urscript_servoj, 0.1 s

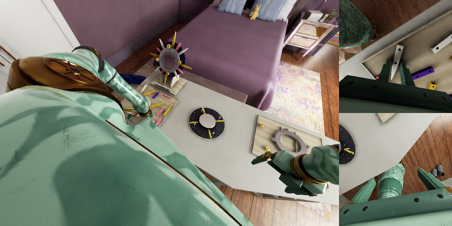R joints 78 40 -97 114 -136 96 -133, 382 -154 257, 0 0 -100, 0 -100 0, 110. L joints 45 69 -109 92 63 -36 30, 232 440 20, 0 0 -100, 45 89 0, 24. Torso joints 448. Base. Head 48 57. Camera 81 52 737, 36 40 -84, 74 -67 0
servoj([1.3666, 0.7001, -1.6951, 1.9864, -2.3718, 1.6668, -2.3198]) # right
rq_move(0) # right
servoj([0.7896, 1.1979, -1.9011, 1.6102, 1.0934, -0.6258, 0.5316]) # left
rq_move(200) # left
set_torso([0.448])
set_base([0.000, 0.000, 0.0000])
set_head([0.8354, 0.9958])

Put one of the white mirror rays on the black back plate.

servoj([0.7897, 1.1962, -1.9014, 1.6071, 1.0965, -0.6247, 0.5282]) # left
rq_move(255) # left
